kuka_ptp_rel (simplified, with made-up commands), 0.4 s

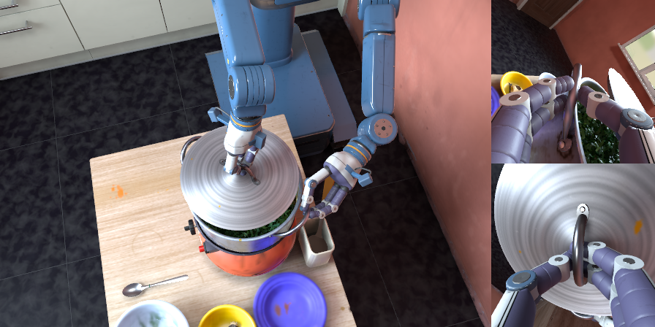R joints 136 4 47 -14 -77 -134, 699 -310 470, 18 -19 -97, -66 71 -26, 0, tips 0 -1 144, 12 5 146, -12 5 146. L joints 109 -21 39 107 -40 29, 800 -178 401, 53 -83 -19, -46 -47 76, 3, tips 0 12 145, 12 -7 146, -12 -10 147. Torso joints 513. Camera 1133 -374 1381, -44 8 -90, 24 97 -3

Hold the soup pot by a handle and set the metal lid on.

R: PTP_REL {A1 -3.61, A2 0.06, A3 -1.81, A4 1.21, A5 0.39, A6 -0.21}
L: PTP_REL {A1 -0.14, A2 0.03, A3 -0.22, A4 -0.17, A5 0.04, A6 0.15}
L: GRIP(0.0)
L: SET_thumb({thumb_x 0.0, thumb_y -1.0, thumb_z 0.0})
L: SET_index({index_x 0.0, index_y 1.7, index_z -0.1})
L: SET_middle({middle_x 0.0, middle_y 1.1, middle_z 0.0})
